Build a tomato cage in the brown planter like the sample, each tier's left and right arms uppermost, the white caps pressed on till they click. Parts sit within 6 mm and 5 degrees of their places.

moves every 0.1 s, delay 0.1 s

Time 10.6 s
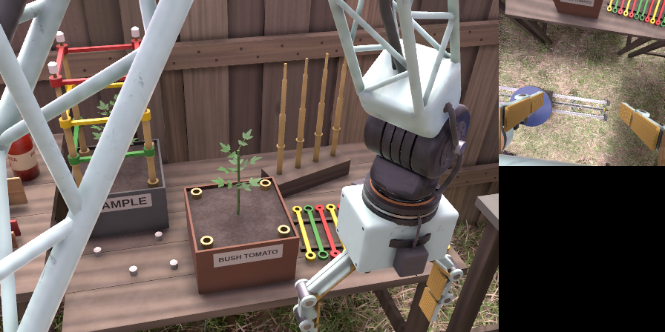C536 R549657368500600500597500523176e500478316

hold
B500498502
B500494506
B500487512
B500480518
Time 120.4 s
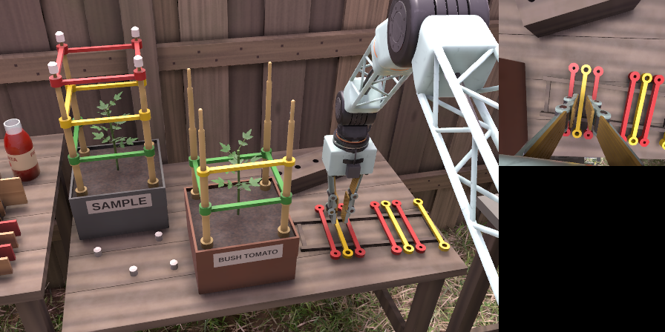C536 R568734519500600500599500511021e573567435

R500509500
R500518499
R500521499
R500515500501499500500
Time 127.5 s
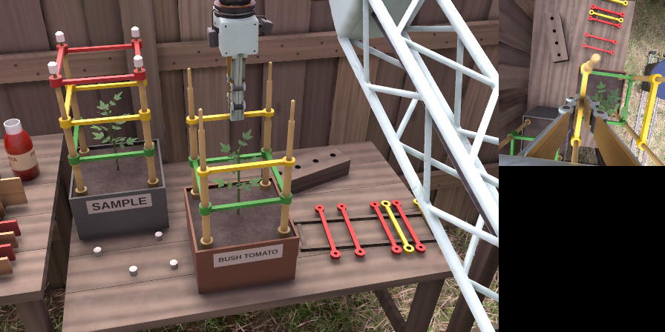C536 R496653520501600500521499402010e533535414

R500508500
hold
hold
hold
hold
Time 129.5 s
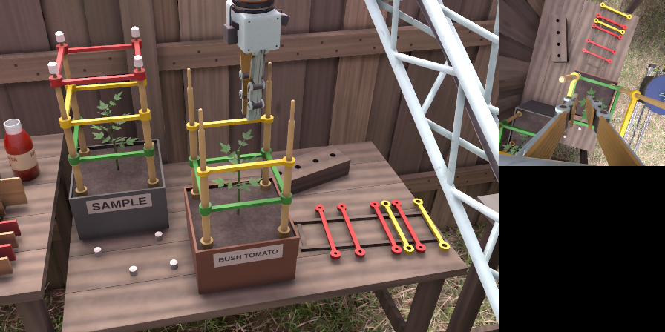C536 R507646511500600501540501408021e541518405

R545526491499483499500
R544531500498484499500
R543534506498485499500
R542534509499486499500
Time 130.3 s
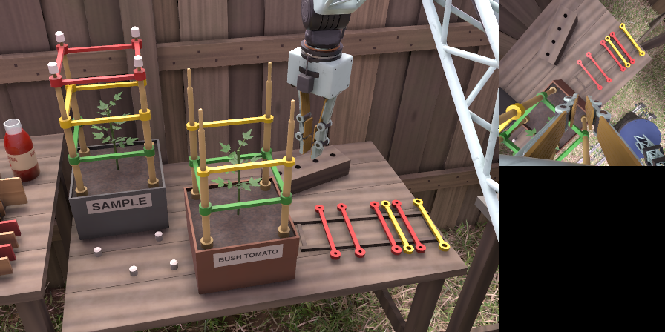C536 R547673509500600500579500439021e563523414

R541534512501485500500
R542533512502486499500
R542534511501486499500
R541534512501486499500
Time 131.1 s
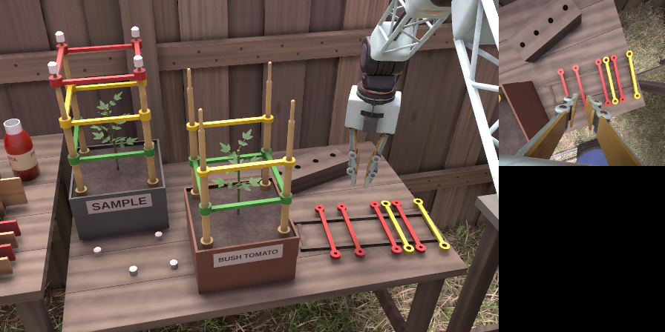C536 R580701517500600499597500475021e581543426

R542534512502486499500
R541533512502486499500
R540535512501486499500
R536536511501488499500
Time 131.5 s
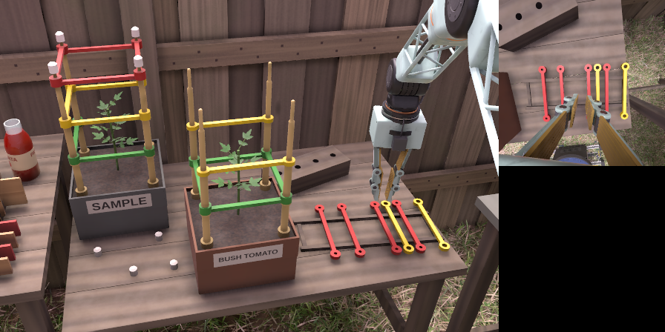C536 R600718522499600499600501499021e595560432

R525536508502491499500
R515531505502495499500
R507522503502498499500
R502514501
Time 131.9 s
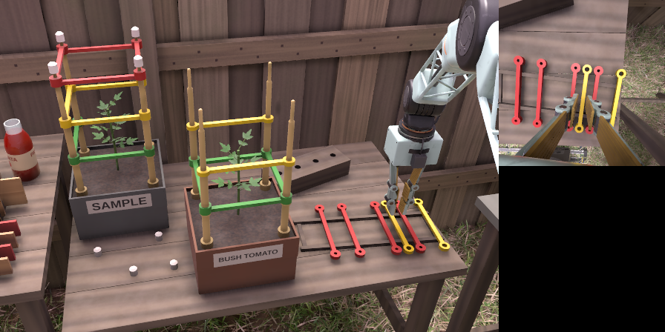C536 R610730524499600499599501511021e600571435

R500506500
hold
hold
hold
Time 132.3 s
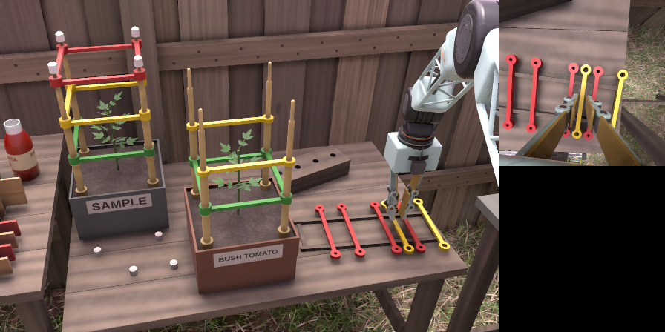C536 R611734524500600500599500511021e600573435

hold
hold
R500499500
hold
hold
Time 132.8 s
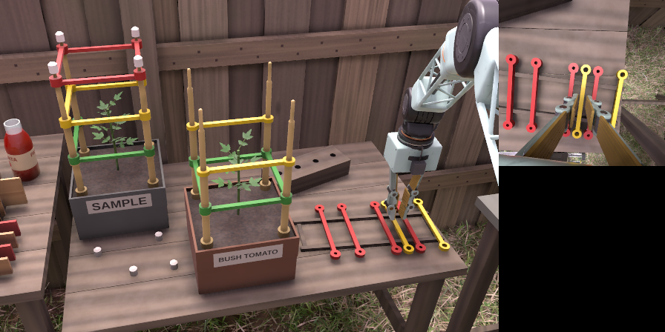C536 R611734524500600500599500511021e600573435

hold
R499509500500499500500
R499518500
R500521500
R500515499
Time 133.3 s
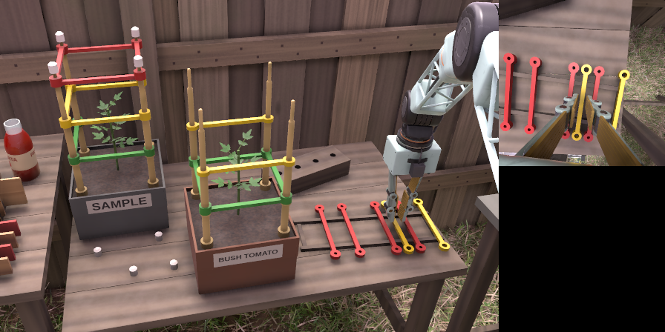C536 R610737524500600500599500512021e600575436

R500507500
hold
hold
hold
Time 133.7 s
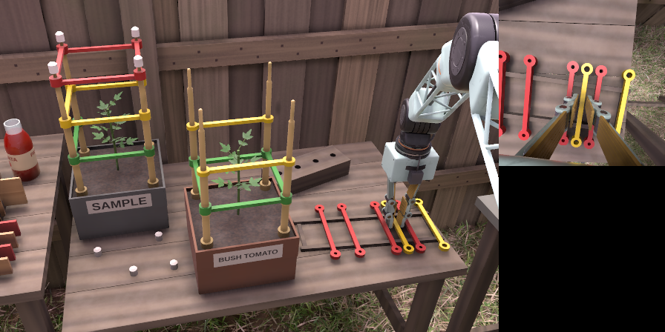C536 R610742524500600500599500512021e600579436

R500500500500500500479
hold
hold
hold
hold
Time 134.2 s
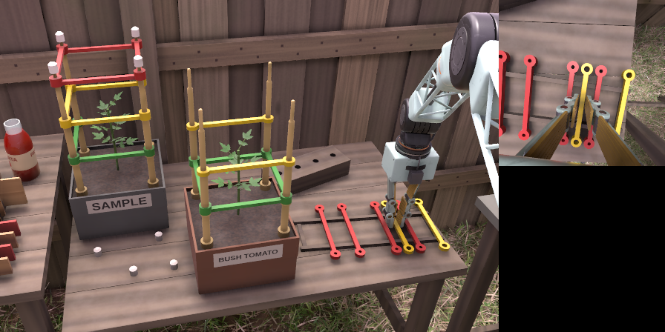C536 R610742524500600500599500512012e600578436

hold
R500493500
R500480500
R495466499
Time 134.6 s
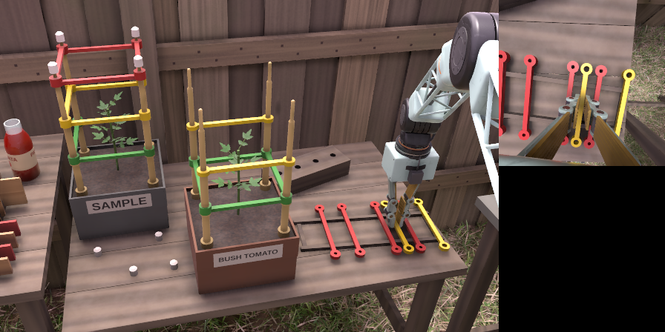C536 R610741524500600500599500512010e600578436

R486457498
R476455496499499500500
R470454495
R467455494498499500500
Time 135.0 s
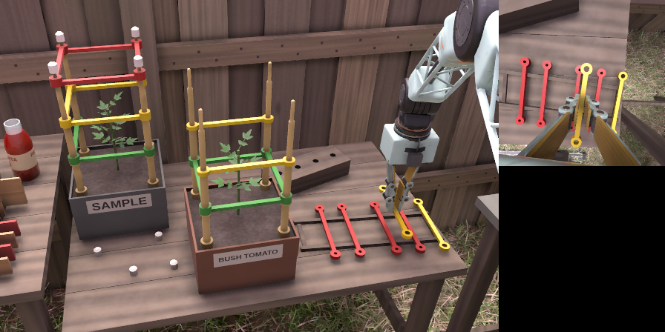C536 R605724524500600502599500512010e596563433

R467454494498498500500
R467453495
R468453495
R468454495498499501500
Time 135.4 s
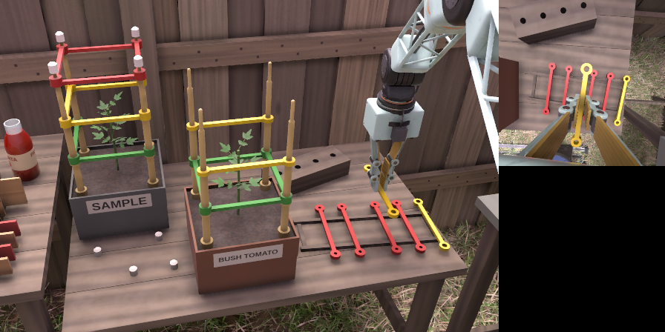C536 R591705522501600502599499514010e587547428

R468454495
R467454495
R467454495499499500500
R467454495499498500500
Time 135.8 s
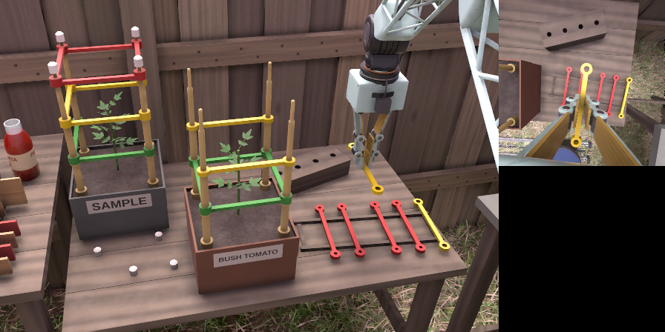C536 R577685520500600501599500515010e579534421

R467454495
R467455495499499501500
R467455495499499501500
R467454495
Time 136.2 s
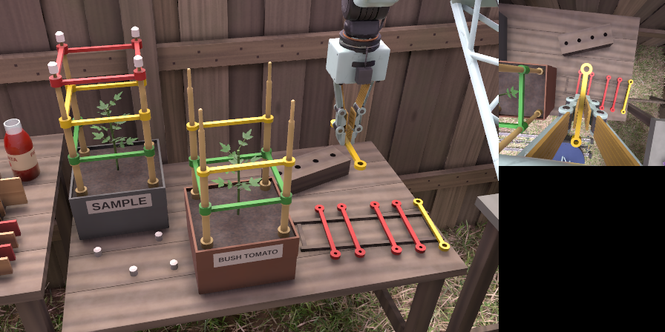C536 R563665518501600501599499517010e571523415

R468455494499499500500
R468454494
R468454495499499501500
R468453496499499501500
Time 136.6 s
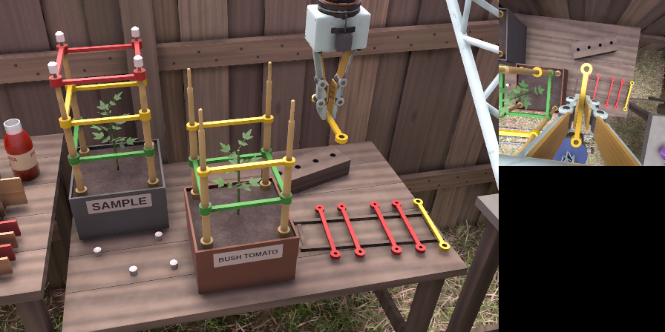C536 R549646517501600501598499518010e563515408

R469454496499498501500
R468454495
R467456494499499500500
R467462493499499500500
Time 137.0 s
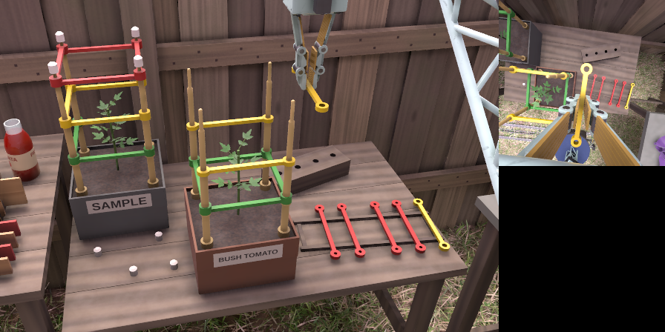C536 R534623515500600501598500521010e555509402

R467470491
R472481491
R479492493
R488499497
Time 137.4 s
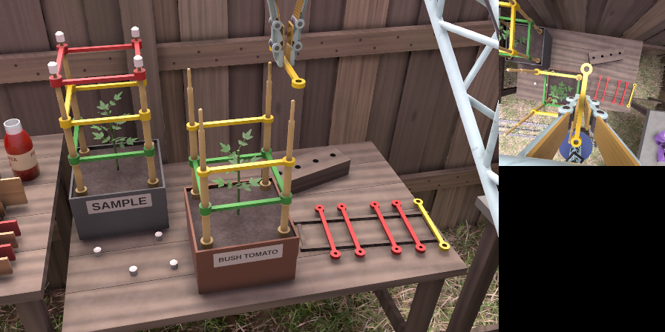C536 R522612512501600500598499521010e550507399

R496501499
R499500500500499501500
hold
hold
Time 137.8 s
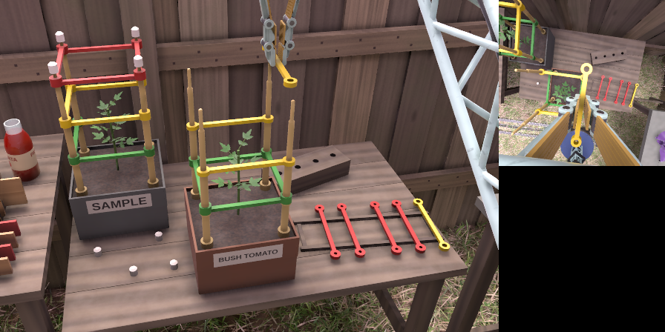C536 R519612512500600500598500522010e549507399

R502500493
R504501487
R504502484
R503505486
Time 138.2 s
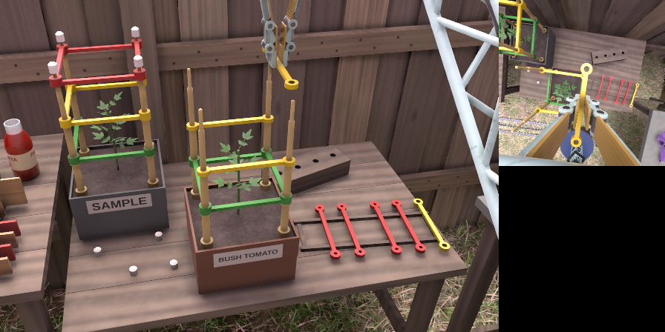C536 R520612508500600501598500522010e550503395

R502512491
R501519497
R500532500
R500542500
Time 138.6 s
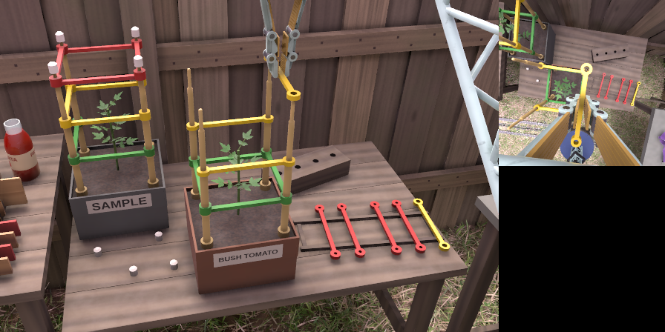C536 R520618505500600500598500522010e550503395

R500551500
R500554500
R500551500
R500545500
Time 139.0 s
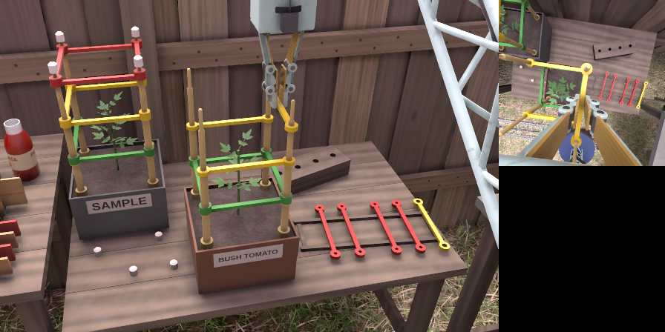C536 R520640505500600499598500522010e548510401

R500533499
R500524499
R500510500
hold
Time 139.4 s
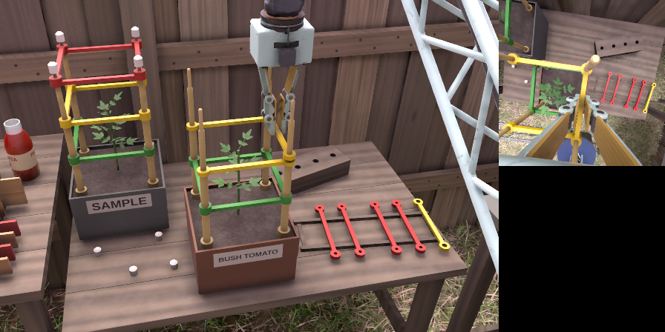C536 R520653505500600500598500522010e547514404

hold
R500500500
R500501500500500500510
hold
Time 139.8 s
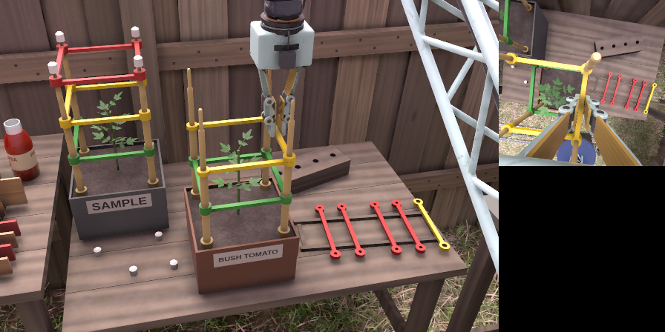C536 R520653505500600500598500522010e547514404

hold
hold
R500497500
R500487500
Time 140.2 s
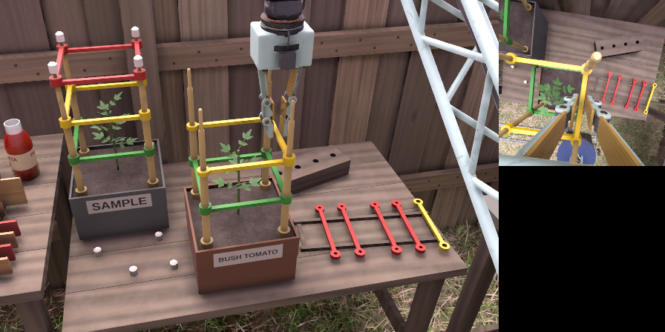C536 R520654505500600500598500522021e547514404

R502477500
R511478502
R522488505
R535506509499501500500
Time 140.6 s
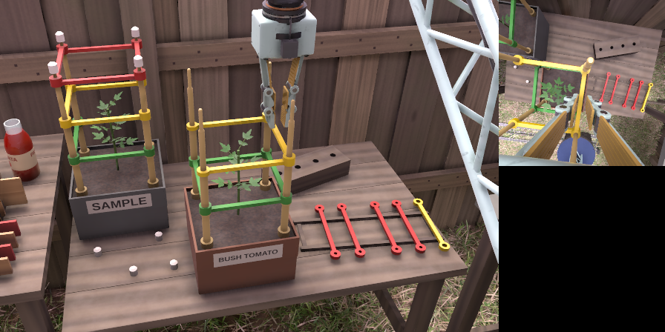C536 R522646505500600501597500522021e549510401

R544518511
R547528512500501500500
R546531512500501500500
R544533511500502500500
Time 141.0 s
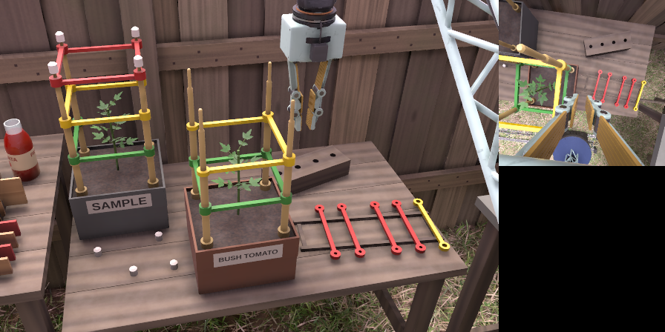C536 R541654509499600500598501521021e561515407

R544535511
R544535510501501499500
R544533510
R544534510501502499500
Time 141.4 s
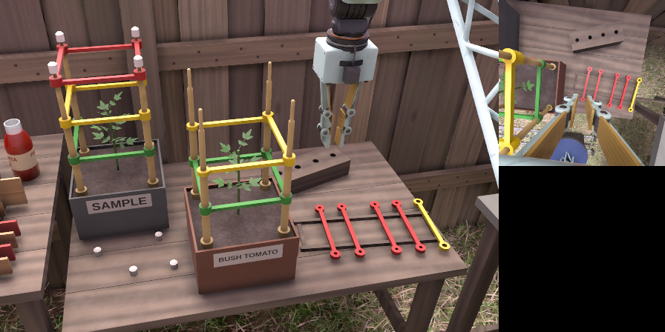C536 R558667512499600499598501519021e569521413

R544533511
R545533511
R545533511501501499500
R545534511
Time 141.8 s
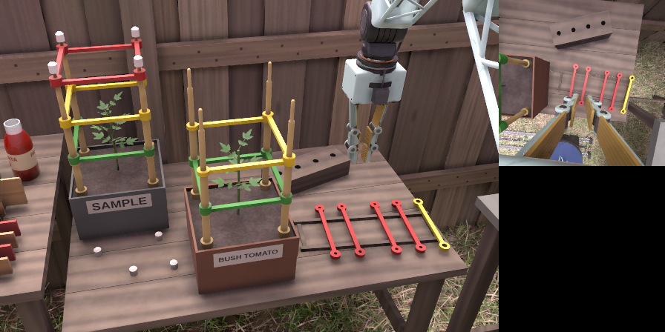C536 R577681516499600499598501518021e579530419

R544534511501502499500
R543534510
R544535510
R544535511502501499500
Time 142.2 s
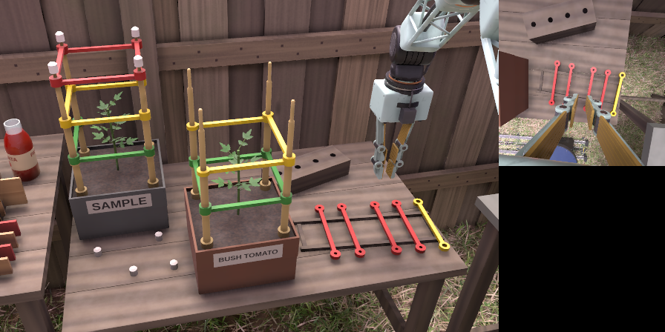C536 R596696519499600499599501515021e591542425

R543534511502502499500
R544534511
R544534511501501499500
R544534511501501499500
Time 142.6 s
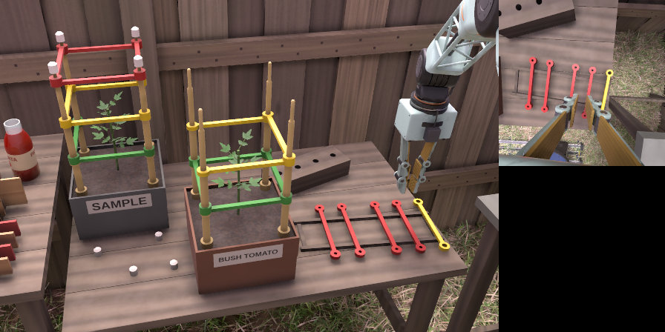C536 R615710523499600499599501514021e603556430

R542534511
R533535509502501499500
R523534506
R511528503
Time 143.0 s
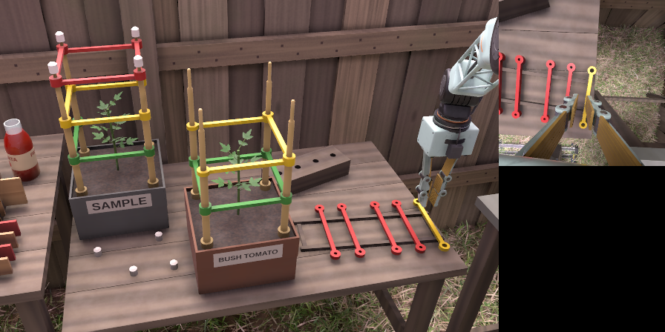C536 R633725526499600499599502512021e614573433

R504519501
R500508501
hold
hold
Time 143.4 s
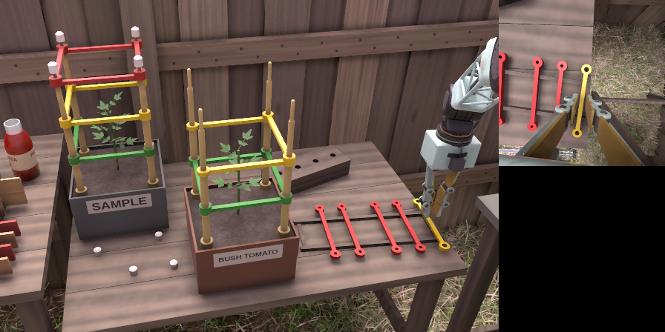C536 R636734527499600500599501512021e616580434

R500500500
R500502500
R500510500500501500500
R500518500
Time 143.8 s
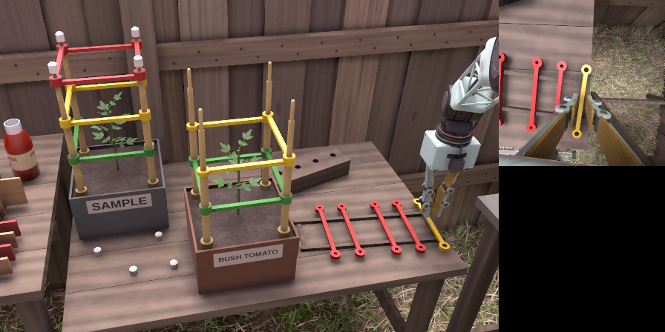C536 R636734527500600500599500512021e616579434

R501520500
R501515500
R500507500
hold
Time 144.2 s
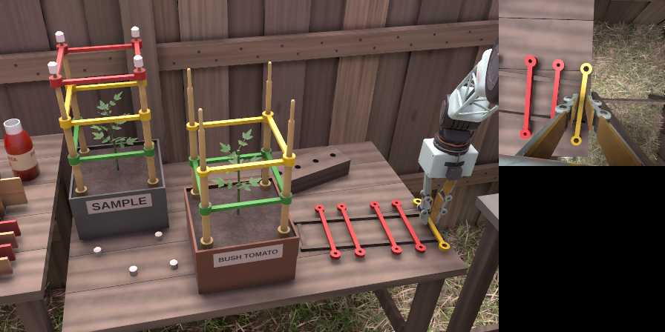C536 R636741527500600500599500511021e616585435

R500499500
hold
hold
hold
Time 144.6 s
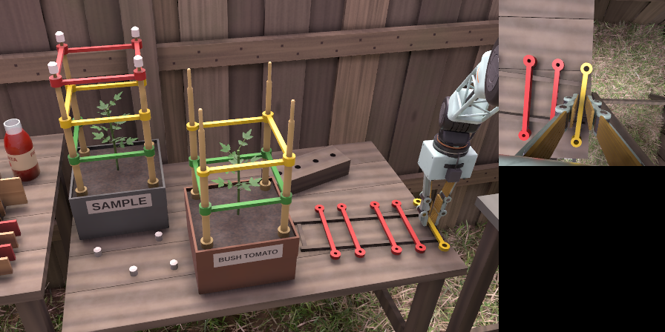C536 R636742527500600500599500511021e616586435

R500500500500500500479
hold
hold
hold
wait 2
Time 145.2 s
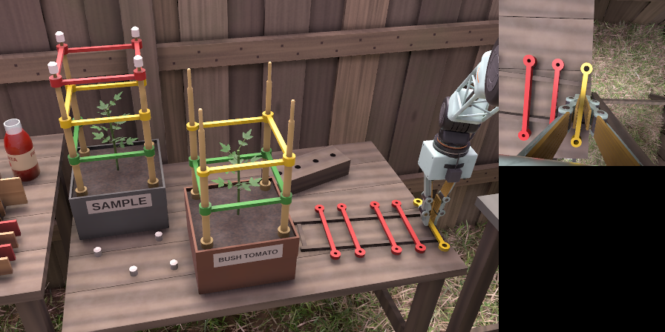C536 R636742527500600500599500511011e616586435

R500493500
R500481500
R495468499
R485461498
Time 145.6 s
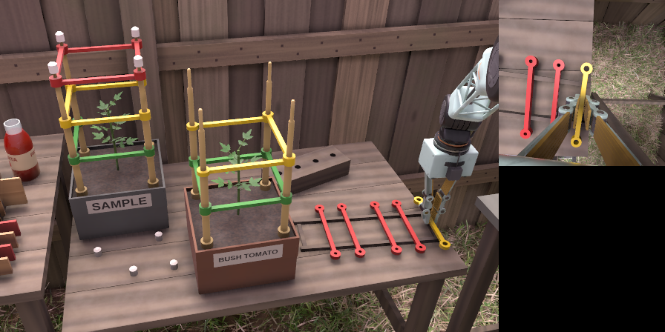C536 R636738527500600501599500511010e616582435

R475459496
R468459495498499499500
R464460494
R462459493
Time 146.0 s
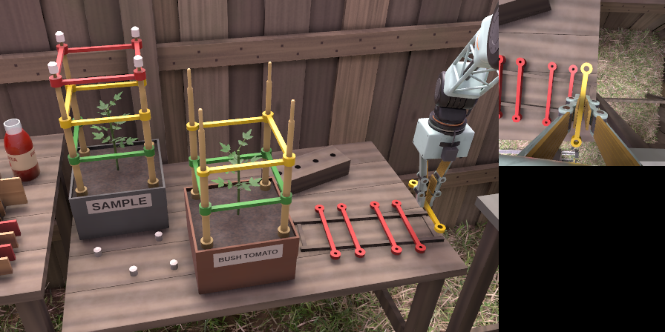C536 R627722526500600501599499512010e609566432

R462459493499499501500
R463459494
R464459494498499501500
R464459495
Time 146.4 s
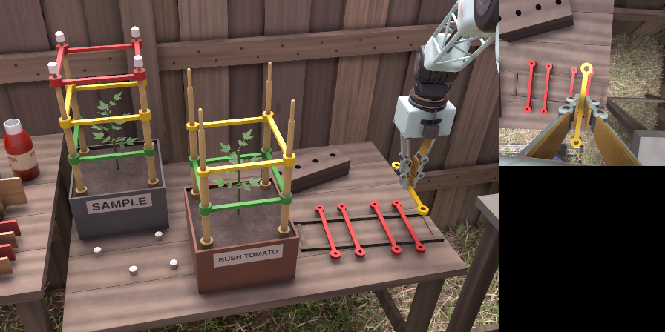C536 R611704524501600502599499513010e599550428

R463459494
R463459494
R463459494499499501500
R464458494
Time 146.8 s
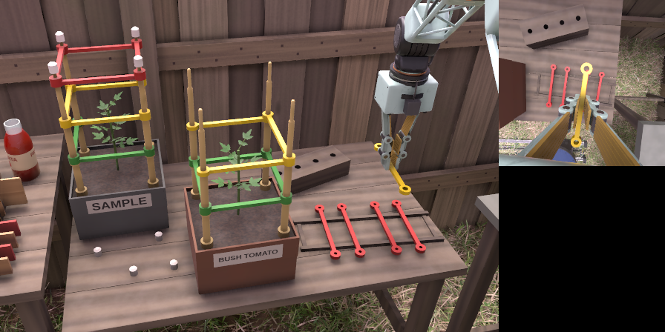C536 R595687522501600501599499513010e589537423

R464459494
R463459494
R463460495499499500500
R463460494
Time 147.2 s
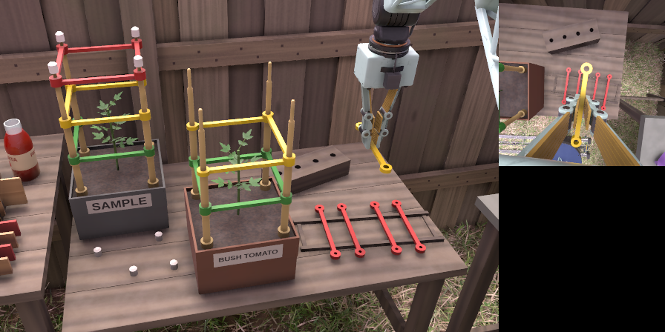C536 R578667520500600501599499514010e578524415

R463460494
R464460494499499501500
R464459494
R464460494
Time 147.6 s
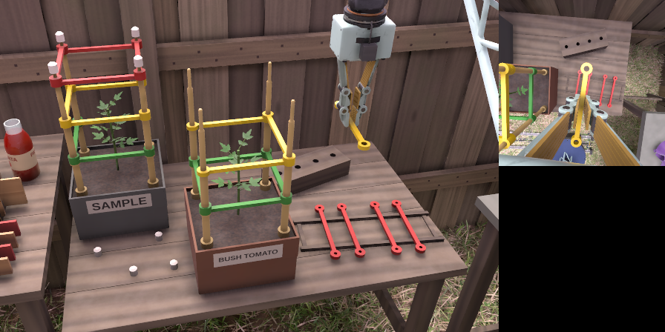C536 R564652518501600501599499515010e571517411

R464460494
R464460494499499501500
R463459494
R463460494499499500500
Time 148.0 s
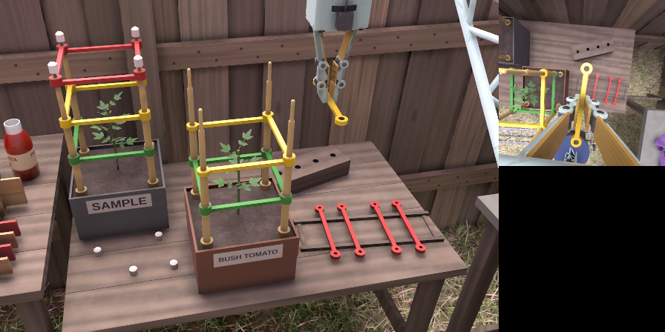C536 R548634516500600501599499516010e564511405

R462463493
R460465493
R457467491499499501500
R454473490
